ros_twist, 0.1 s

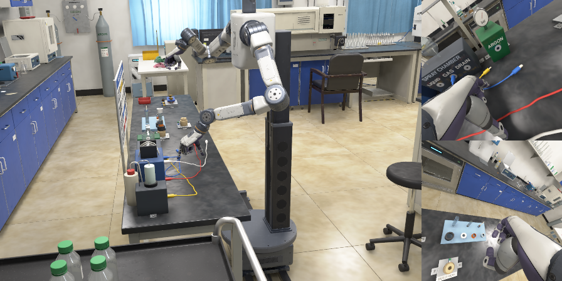R 436 -288 334, 0 0 -100, 84 -55 0, 12, tips 17 28 107, 18 66 108, 6 44 74, -10 40 66, -21 39 60. L 414 296 15, -8 -15 -99, -100 0 8, 72, tips 15 12 123, 15 -106 123, 6 -43 74, -10 -40 66, -21 -39 60. Base. Camera 587 2205 725, -13 -94 -32, -99 15 -3

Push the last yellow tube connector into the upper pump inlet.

right_twist: {linear: {x: 0.000, y: 0.000, z: 0.000}, angular: {x: 0.00, y: 0.00, z: 0.00}}
right_gripper: {position: 0.012}
right_thumb: {thumb_x: 0.000, thumb_y: 0.000, thumb_z: 0.000}
right_index: {index_x: 0.000, index_y: 0.000, index_z: 0.000}
right_middle: {middle_x: 0.000, middle_y: 0.000, middle_z: 0.000}
right_ring: {ring_x: 0.000, ring_y: 0.000, ring_z: 0.000}
right_little: {little_x: 0.000, little_y: 0.000, little_z: 0.000}
left_twist: {linear: {x: -0.078, y: 0.000, z: 0.001}, angular: {x: 0.00, y: 0.00, z: 0.00}}
left_gripper: {position: 0.072}
left_thumb: {thumb_x: 0.000, thumb_y: 0.000, thumb_z: 0.000}
left_index: {index_x: 0.000, index_y: 0.000, index_z: 0.000}
left_middle: {middle_x: 0.000, middle_y: 0.000, middle_z: 0.000}
left_ring: {ring_x: 0.000, ring_y: 0.000, ring_z: 0.000}
left_little: {little_x: 0.000, little_y: 0.000, little_z: 0.000}
cmd_vel: {linear: {x: 0.000, y: 0.000}, angular: {z: 0.00}}
